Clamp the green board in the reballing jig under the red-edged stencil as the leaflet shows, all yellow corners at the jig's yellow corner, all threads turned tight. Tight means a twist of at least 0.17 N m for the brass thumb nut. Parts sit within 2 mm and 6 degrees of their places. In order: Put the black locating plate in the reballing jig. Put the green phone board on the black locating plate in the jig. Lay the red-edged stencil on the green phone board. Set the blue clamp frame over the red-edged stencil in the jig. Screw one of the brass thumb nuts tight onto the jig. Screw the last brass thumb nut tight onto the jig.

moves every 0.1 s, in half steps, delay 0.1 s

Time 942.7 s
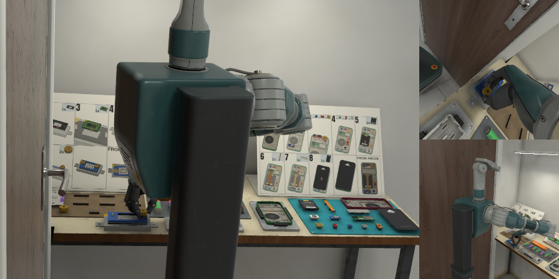C517 R469680667498600498407497463017t514530624i524562625m506562625r490542557l478541552e562600651

R502500494502564500500i499491497r500502499e520460502
R502500492502552502500
R500502492500546500500t502513496i498491497m499493497e516498494
R500502492500546500500t502512497i498492498e522526484
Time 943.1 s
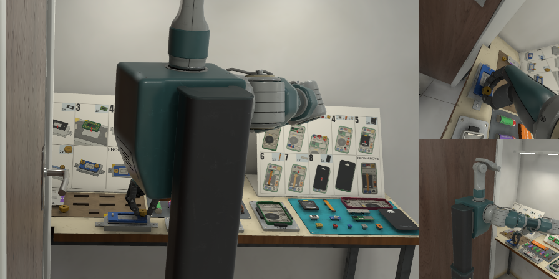C517 R469680668497600500400497507017t515531624i525562626m507562626r490543556l478542551e566594651

R500500492500548500500t503511497i498493498m500494498
R500502492502558498500
R500502492502568498500
R500500492502574498500t503510497
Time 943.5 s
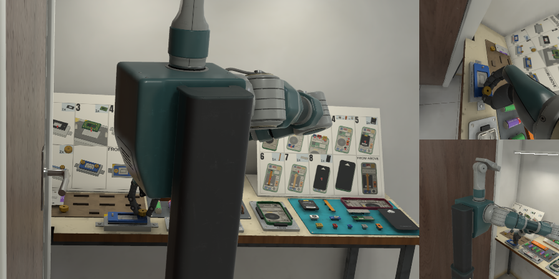C517 R469680667497600501411497545017t515530624i524563626m506562626r490543555l478542551e570605646

R498502494502588498500e476566485
R498502494502604498500
R498500494504612500500t502511497e428570496
R496500496504614498500t501514496i498491497m499493497
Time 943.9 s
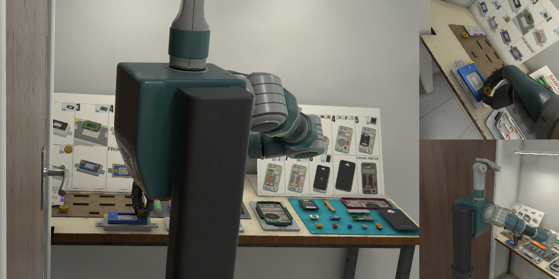C517 R470680667498600502460497592017t516530624i524563626m507562626r490543555l478542551e561619643

R496500498502614498500i498490497
R496498498502606498500e400556488
R498498496502566496500t503516495
R498498496500524496500t503517495
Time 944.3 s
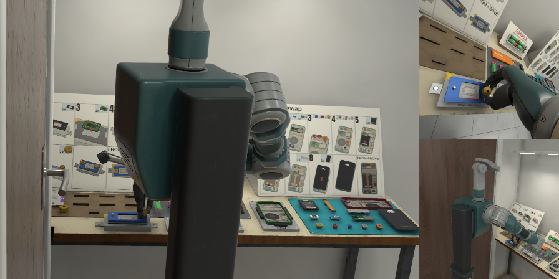C517 R469680667500600503536497593017t515530624i523562625m506561625r490543555l478542551e543630641

Rt503516495
Rt502511497i499493498m500495498
R498498498502500500500
hold
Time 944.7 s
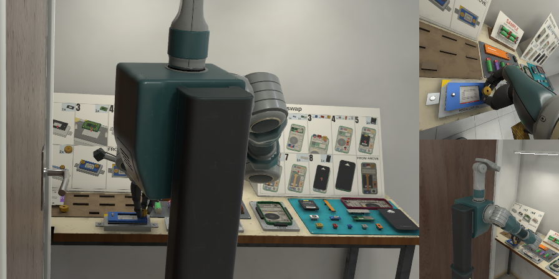C517 R470680667502600503540497591017t515530624i524562626m506561625r490543555l478542551e542630641

Rt501506499i499497499m500498499
Rt500501500i499500500m500499500
R500500498500474500500t500499500i500501500m500501500
R500500498500430500500t500499500i500502500m500502500
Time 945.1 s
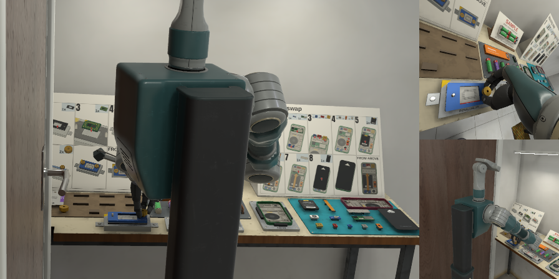C517 R469680667501600503534497594020t515528625i523563626m506562626r490543555l478542551e544630641

R500500496500400500500t500498500i500502500m500502500e594444514
R502500496498388500500t500498500i500503500m500503500
R502500496498386500500t500496500i500504500m500505500r500498504l500499503
R500498496498386502500t500498500e578426504
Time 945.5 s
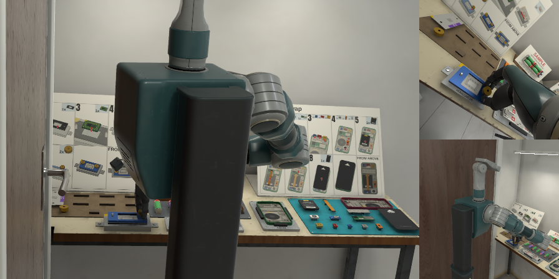C517 R470680667500600503457497590026t515526625i523567626m506566626r490543556l478541551e563617643

R500498494498396502500r500498507l501498506
R500498498498412504500m501501500r500500504l501499503
R500500498498422504500r500500504l500500503e506434522
R500498500498432502500l500500502
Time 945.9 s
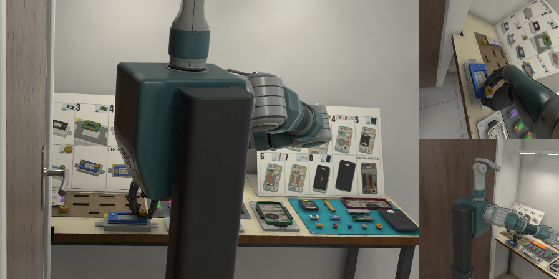C517 R470680666498600501409497542029t515524625i523568626m506569626r490541563l478540557e570603646

R500496502500444502500r500500502
R498498500500452502500
R500498500500456500500r500499501l501500501
R498498500500456500500r500499501e488504504
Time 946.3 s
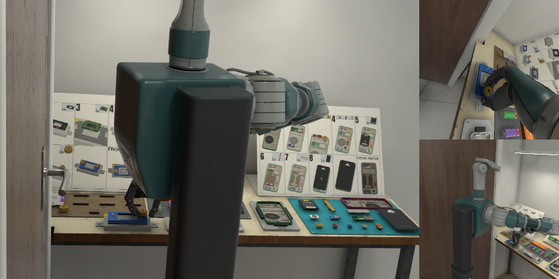C517 R470680667497600501400497505029t515524625i523568626m507569626r490541565l478540558e565592652

R498498496500450500500
R500500494498438500500r500500501l500499501
R498498498498430500500
R496498498500420502500
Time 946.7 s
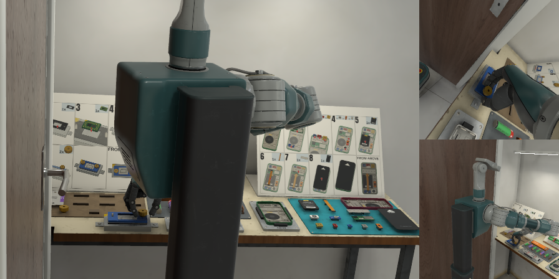C517 R470680667497600498407497463029t515524625i523568626m507569626r490540566l479539560e561599652

R496498498500404502500e424520520
R498500496500392500500
R496498498500388500500
R498498498500386498500e380500515
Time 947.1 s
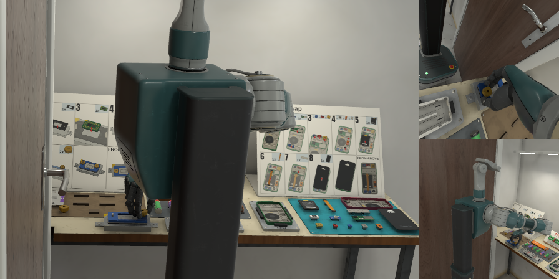C517 R469680667498600497458496409029t515524625i523568626m507569626r490541566l479539560e543603655

R498498500500386498500
R498498500502386498500e392490500
R500500498502386498500
R500498500502386498500e422484494
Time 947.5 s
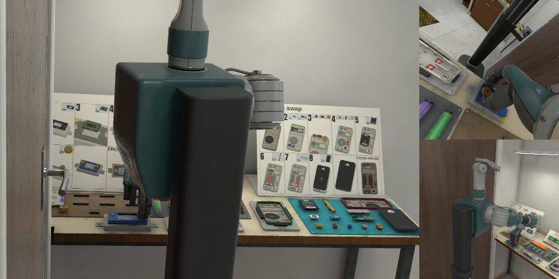C517 R469680667500600496540496408029t515524625i523568626m507569626r490541566l479539560e521601656

R500500498502388498500
R500498498502404500500e458478499
R500500500502446498500
hold
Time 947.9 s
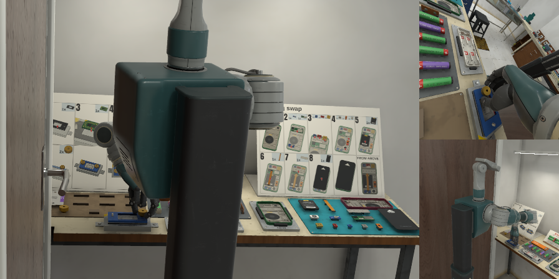C517 R469680667503600497587496451029t515524625i523568626m507569626r490541566l479539560e512597656

hold
hold
hold
R500498496t500503500i500497500m500498500
Rt500506500i500494500m500494500
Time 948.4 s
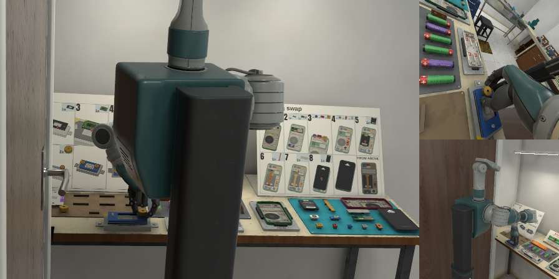C517 R469680667503600498587496451029t515525625i523568626m507569626r490541566l479539560e512597656

Ri500494500
Rt499505500i500495500m500495500
R500500498500502500500t500509497i500495498m500497498r500500499l500501499
R500500498500510500500t502520493i499490496m499492496r500500497l501500498
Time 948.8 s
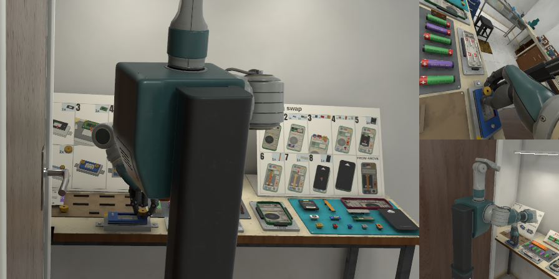C517 R469680667503600498587496451020t515529625i524563626m507563626r490541566l479539560e512597656

R500500498502548500500t503524491i498489496m499491495l501500497
R500498498502588500500r500500497l501500497
R500498498500608500500t503525490i498488495m500490495r500500497e548518503
R502498496500612500500i498486495m500489495l500500498
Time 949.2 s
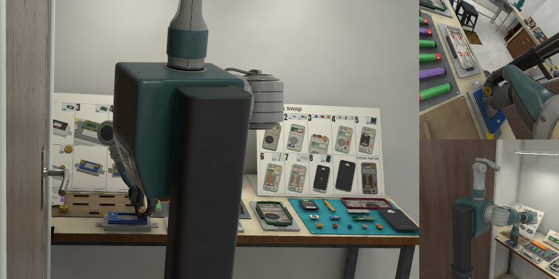C517 R469680667502600497558496418017t515531624i524563625m506562624r491540563l479539556e519601656

R502498496502612500500i498487495r499500497l500500498e584512504
R502498496502612500500l500500498
R502498496500614502500m499490496r500500497l500501498e608504494
R500498494500614502500
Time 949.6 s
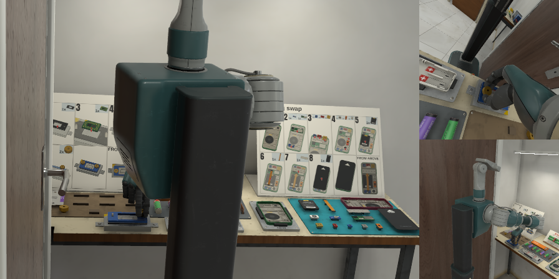C517 R469680667500600497478497402016t514531624i524562625m506562624r490540559l479539554e539603656

R500498494500614500500t505524491i498489496r500501498l500501498
R500498494500610500500e602488478
R500498494502596502500
R500500494502582500500t504523492r500501499l500501499e554464491
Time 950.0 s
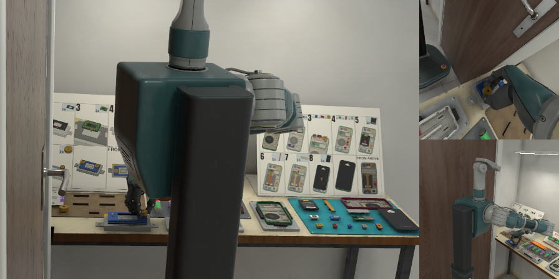C517 R470680667498600498414497449016t515531624i524562625m506563624r490541557l478540552e560600652

R500500496502574500500
R500500496502562500500
R500498494502548502500t504522492i497488496m500491496r499501499
R500500494500542500500
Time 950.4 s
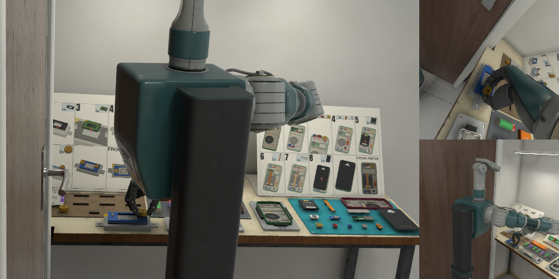C517 R470680667497600500400497497016t515531624i524562625m506563624r490542556l478541551e564592652

R500500494500540500500e514508492
R498500492500542500500
R498500492500550500500
R498500494500562500500
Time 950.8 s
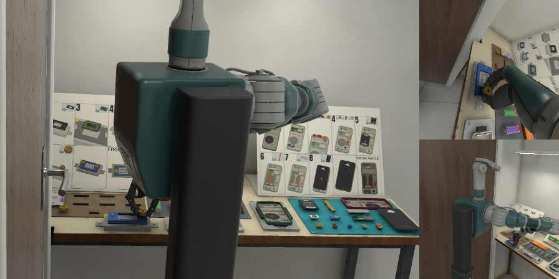C517 R470680667497600501404497528016t516531624i523563625m506563624r489542556l478541551e568597649

R498500494500572498500
R498500496502584498500t503523491m500490496r500501500e490566480
R498500496502600498500
R498498496502610500500e440570495
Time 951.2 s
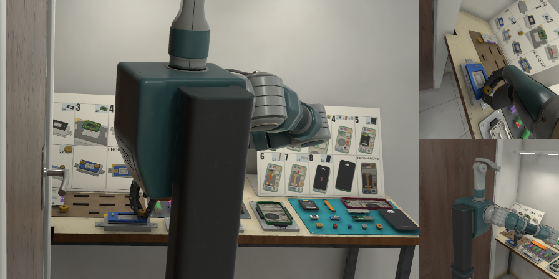C517 R470680667498600502434497575016t516532624i523563625m506563624r490543556l478541551e566612645

R498498498502614500500
R498498500502614498500e404564496
R498498500500614496500
R498498498500590496500
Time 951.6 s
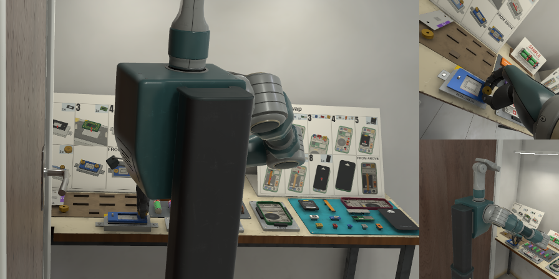C517 R469680667499600503511497599016t516531624i523562625m506562624r490543556l478541551e547626643

R500498498500544498500
R500498498500512498500
hold
hold
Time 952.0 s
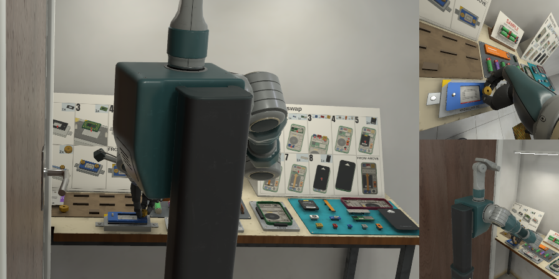C517 R469680667501600503541497591016t516531624i523562625m506562624r490543556l478541551e542629642

Rt501512496i499494498m500496498
R500498498500492500500t501500500i500499500m500499500
R500498498500454500500t500499500i500501500m500501500e542472513
R500498498500414500500t500499500i500502500m500502500
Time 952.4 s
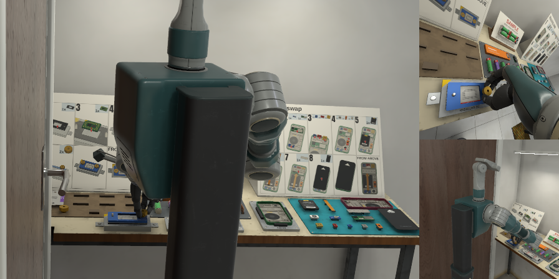C517 R469680667501600503535497594019t516529624i523563625m506562625r490543556l478541551e546627643

R502500496498394500500t499499500i500503500m500502500
R502500494498390500500t499499500i500503500m500503500e594434506
R500500494498390502500t499498500
R500500496498392502500m500502500r500499501l500499501
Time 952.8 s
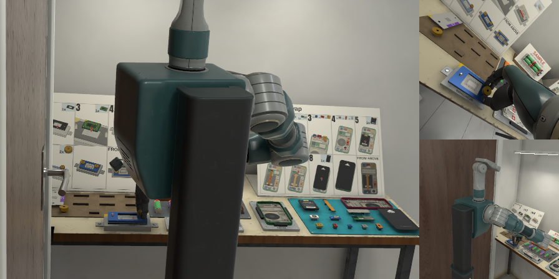C517 R470680667499600503460497591023t516527624i523566625m506565625r490543556l478541551e564614645

R500500496498400502500i500501500m500502500r500499502l500500503e542430509
R500498496498412502500i500501500l500499503
R498496498498424504500i500501500r500498503l500500503
R498498498500440504500r500498503
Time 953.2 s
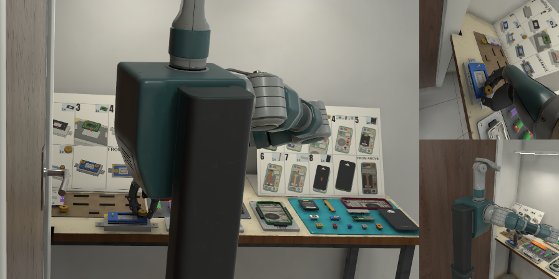C517 R470681667498600501410498543027t516526624i523567625m506568625r490542558l478541554e569600648

R498498500500454502500r500498503e473438529
R500498498498460500500r500499503l501500502e471450525
R500498502500462500500m501501501e480480512
R498500498500460500500r500500502l501498503e498516498
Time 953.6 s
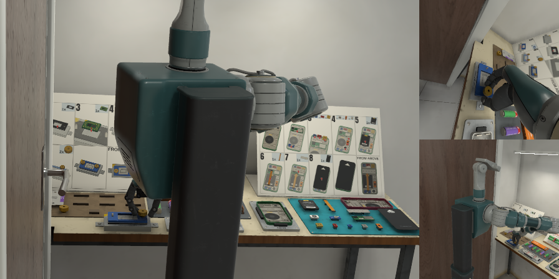C517 R470680667497600500401497510027t516526624i523568625m506568625r490539562l478541556e564590652

R498498496500450500500i500501500r500500502l501499503
R500498496500442500500r500500502l501499503
R496498496500438502500
R496500496498428502500r500501501
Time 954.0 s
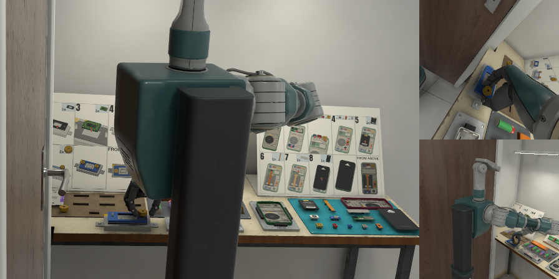C517 R470680667497600499404497473028t516526624i523569625m507569626r490539565l479539559e562598652

R498498498498408500500r500501501e428524518
R498498498500394500500
R496498498500390500500e392508520
R498500498500390500500
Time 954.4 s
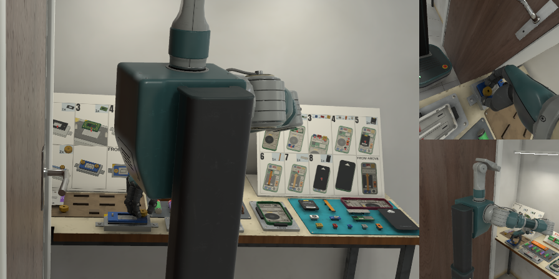C517 R469680667497600497443496418028t516526624i523569625m507569626r490540566l479539560e544602656

R498498500502390500500
R498498498502390498500e392492502
R498498498502390498500
R498498500502390498500e412482496
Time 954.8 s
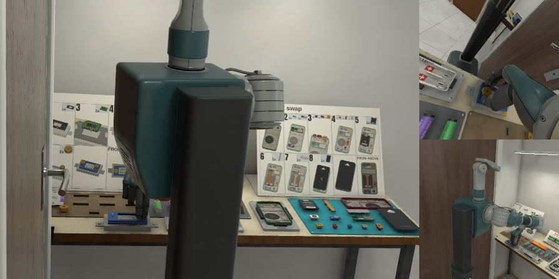C517 R469680667500600496521496402028t516526624i523569625m507569626r490540566l479539560e523601656

R500500500502390498500
R500498500502410498500
R502500500502452498500
hold
